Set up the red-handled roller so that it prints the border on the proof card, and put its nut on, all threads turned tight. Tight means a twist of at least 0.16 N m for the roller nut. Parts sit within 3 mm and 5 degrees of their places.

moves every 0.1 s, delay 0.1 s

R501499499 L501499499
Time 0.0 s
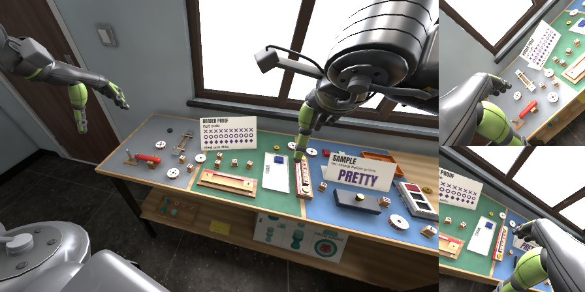C543 R544560320500600499544501590096t515488623i521606624m504606625r487607622l472604602e601528265 L430558341500600500456500410096t515512623i521394624m504394625r487393622l472396602e377536262

hold
Li501500500r500511501l500502501
Li502500500m501500500r500542494l502524507
Li502500500m502500500r502563467l506554496
Lr503551448l507561468
Ll505539455
Ll501511465
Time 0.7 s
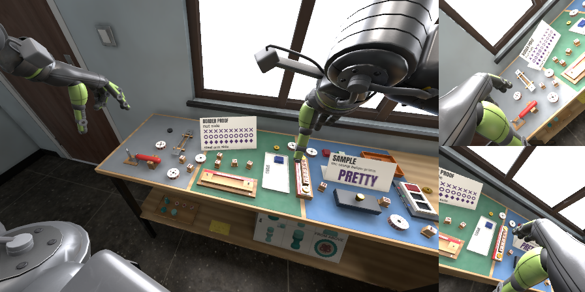C543 R544560320500600499544501590096t515488623i521606624m504606625r487607622l472604602e601528265 L430559341500600500456500410096t515512623i523394624m506394625r490460581l478459587e377536262

Ll500499484
Lr500500495l500499494
Ll501500497
Ri501500500r500489501l500498501
Ri502500500m501500500r500458494l502476507
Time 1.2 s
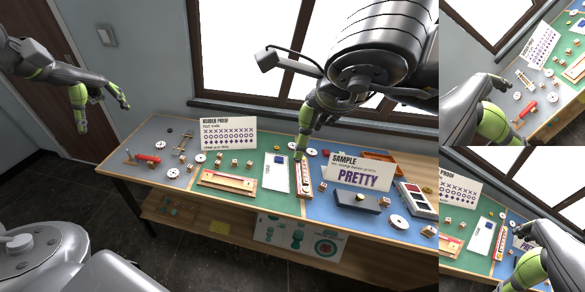C543 R544560320500600499544501590096t515488623i521606624m504606625r487606622l472604602e601528265 L430559341500600500456500410096t515512623i523394624m506394625r490460567l479461560e377536262

Ri502500500m502500500r502437467l506446496
Rm502500500r503449447l507439468
Rr502476456l505461455
Rr501496479l501489465
Rl500501483
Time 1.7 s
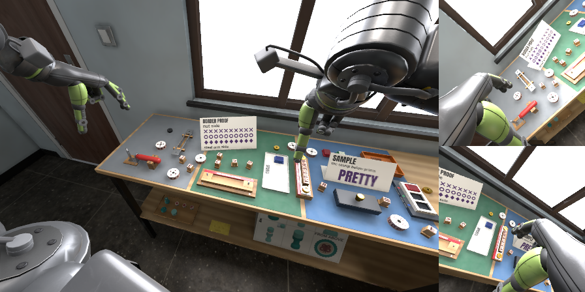C543 R544560320500600499544501590096t515488623i523606624m506606625r490539572l479538570e601528265 L430559341500600500456500410096t515512623i523394624m506394625r490460567l479461560e377536262

Rr500500498 Lt500499500i501501500m500501500
Rr500501496l501500497 L501503504t500488501i500515501m500512500
L501510512i500515501
Rr500500498 L501520522t500486501i500513500m500512500
Rr500500499 L501528531t500495500i500504500m500505500
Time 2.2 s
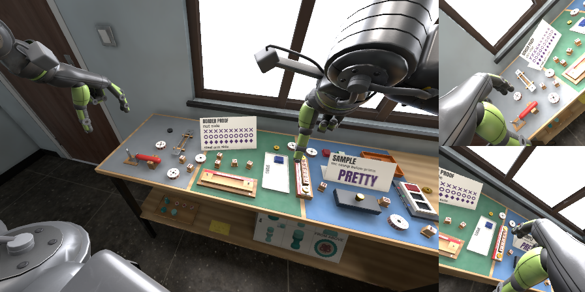C543 R544560320500600500544500590096t515488623i523606624m506606625r490540567l479539560e601528265 L430562345500600500456500410080t515501624i523409625m506405625r490460566l479461560e377537266

L502534538t500496500i500502500m500505500
L502536540t500497500i500502500m500502500l500500499
L502536540t500491500i500505500m500504500r500499498l500500498
L502535540t500496500i500502500m500501500r500499499l500500499
L502535539t500501500i500498500m500501500
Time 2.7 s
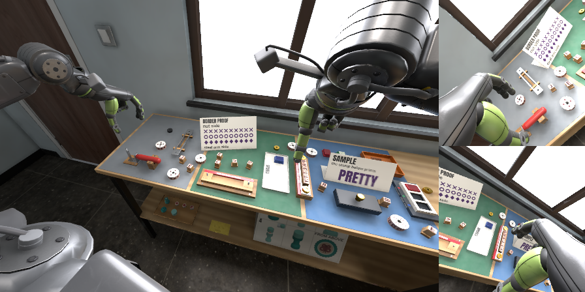C543 R544560320500600499544501590096t515488623i523606624m506606625r490540566l479539560e601528264 L430581365500600499456499410064t515492624i523414625m506411625r490460565l479461559e380544283

L501536540r500500501l500500501
L501536540
L502535540
L502536539
L501537538
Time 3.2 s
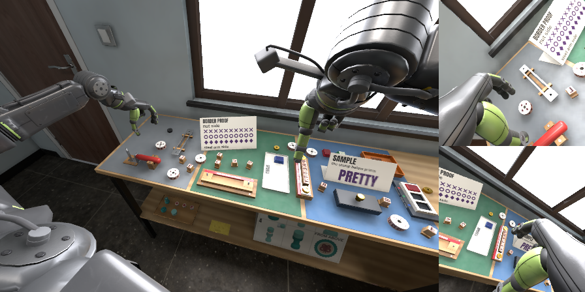C543 R544560319500600499544501590096t515488623i523606624m506606625r490540566l479539560e602528264 L431601388500600499456499410068t515494624i523411625m506411625r490460566l479461560e388559300

L501539533
L501541526
L501536516
L500528507
L500516502
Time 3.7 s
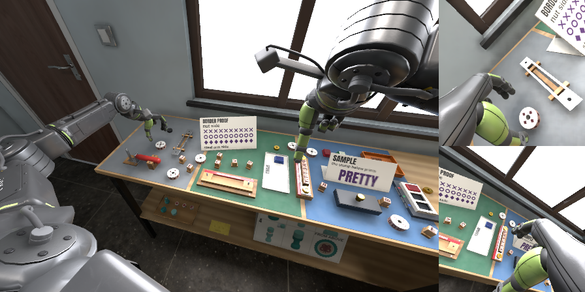C543 R544560319500600499544501590096t515488623i523606624m506606625r490540566l479539560e601528264 L431621401500600499456499410068t515494624i523411625m506411625r490460566l479461560e396570309

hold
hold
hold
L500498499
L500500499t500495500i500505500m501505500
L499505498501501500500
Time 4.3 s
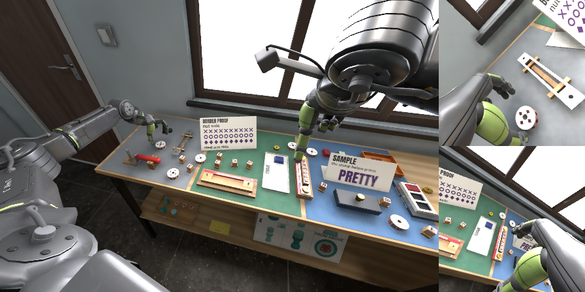C543 R544560319500600499544501590096t515488623i523606624m506606625r490540566l479539560e601528264 L431626402500600500456500410068t515494624i523411625m506411625r490460566l479461560e397572309

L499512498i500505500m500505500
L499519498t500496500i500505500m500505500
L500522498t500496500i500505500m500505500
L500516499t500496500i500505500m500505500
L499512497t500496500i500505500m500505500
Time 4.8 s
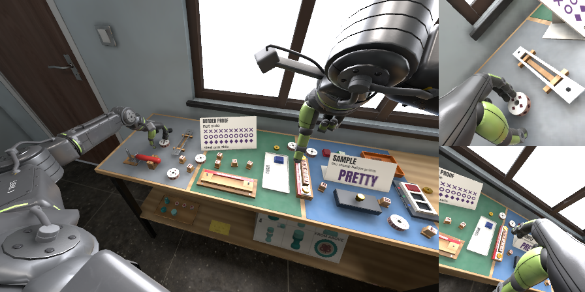C543 R544560319500600499544501590096t515488623i523606624m506606625r490540566l479539560e601528264 L430633403501600502455502411051t515487624i524421625m507421625r490460566l479461560e398575309

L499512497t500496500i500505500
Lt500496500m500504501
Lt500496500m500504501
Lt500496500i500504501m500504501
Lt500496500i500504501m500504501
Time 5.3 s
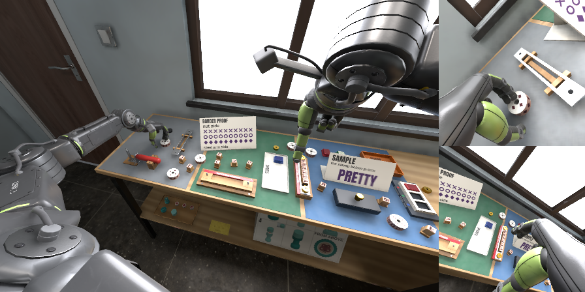C543 R543560320500600499544501590096t515488623i523606624m506606625r490540566l479539560e601528265 L430633404502600504456504411042t515482625i524424625m507424625r490460566l479461560e397575310

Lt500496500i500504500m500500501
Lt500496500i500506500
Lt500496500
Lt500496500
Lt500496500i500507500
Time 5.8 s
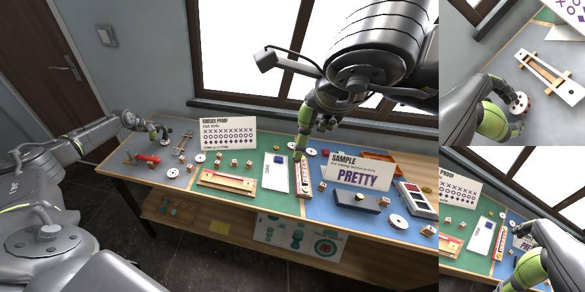C543 R543560320500600500544501590096t515488623i523606624m506606625r490540566l479539560e601528265 L430633404502600504456505410036t515476625i524425626m507424625r490460566l479461560e397575310

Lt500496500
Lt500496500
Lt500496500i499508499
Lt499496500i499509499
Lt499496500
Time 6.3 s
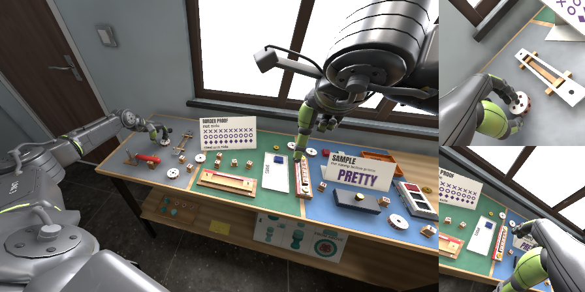C543 R543560320500600500544501590096t515488623i523606624m506606625r490540566l479539560e601528265 L430633404502600504456505410030t516470625i524425626m507425626r490460566l479461560e397575310

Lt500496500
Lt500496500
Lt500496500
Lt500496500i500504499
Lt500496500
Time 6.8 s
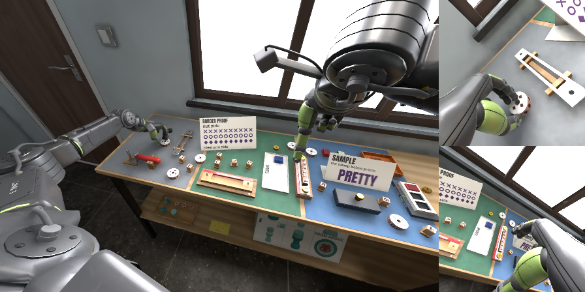C543 R543560320500600500544501590096t515488623i523606624m506606625r490540566l479539560e601528265 L430633404502600504456505410024t515464625i524425626m507425625r490460566l479461560e397575310

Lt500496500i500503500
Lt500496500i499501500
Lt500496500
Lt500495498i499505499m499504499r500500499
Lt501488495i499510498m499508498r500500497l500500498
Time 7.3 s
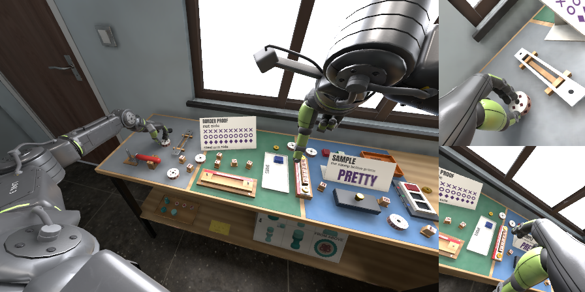C543 R543560320500600500544501590096t515488623i523606624m506606625r490540566l479539560e601528265 L430633404502600504456504410019t515458625i524424626m507424625r490460566l479461560e397575310

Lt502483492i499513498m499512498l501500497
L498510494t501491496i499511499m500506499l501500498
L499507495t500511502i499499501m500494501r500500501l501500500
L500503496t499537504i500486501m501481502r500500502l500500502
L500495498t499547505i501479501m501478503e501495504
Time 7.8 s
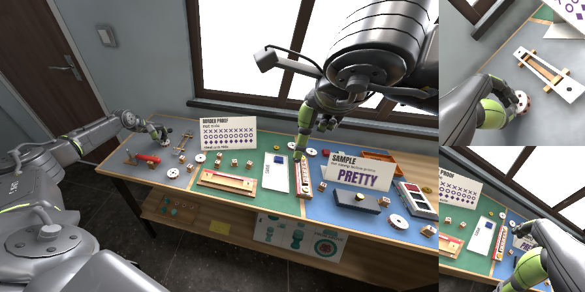C543 R543560320500600500544501590096t515488623i523606624m506606625r490540566l479539560e601528265 L430634403501600503455503410000t516447620i523432624m506434622r490460564l479461557e397575310

L501490499t499542502i501479500m501480502r500500502
L502484500t500519499i500487499m500486501l500500501
L503482502t500505499i500497500m500496500
L505484504i500502500m500502500
L508488507m500504500
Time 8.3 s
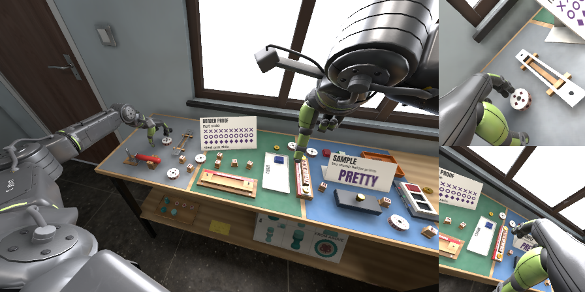C543 R544560319500600499544501590096t515488623i523606624m506606625r490540566l479539560e601528264 L431629403500600501455501411073t515496624i524408625m507408625r490460566l479461560e398572310

L508493508i500502500
L507497506
L505498504
L503499502
hold
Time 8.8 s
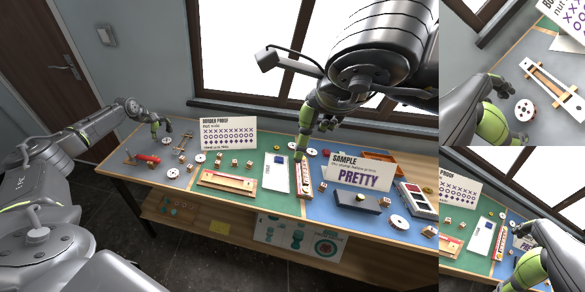C543 R544560319500600499544501590096t515488623i523606624m506606625r490540566l479539560e601528264 L434626407500600500455500411068t515495624i524411625m507411625r490460566l479461560e402574314

L500498499
hold
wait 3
L501497498
L501497497
hold
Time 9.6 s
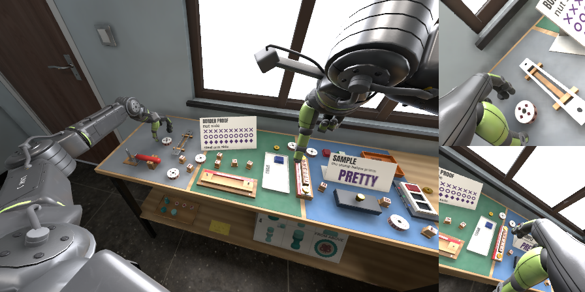C543 R544560319500600499544501590096t515488623i523606624m506606625r490540566l479539560e601528264 L434626407500600501455501411068t515495624i524411625m507411625r490460566l479461560e402574314

hold
hold
L503505502t500494500i500506500m500505500
L505512506499499500500
L505519505t500494500i500506500m500505500
L503521502t500495500i500505500m500505500
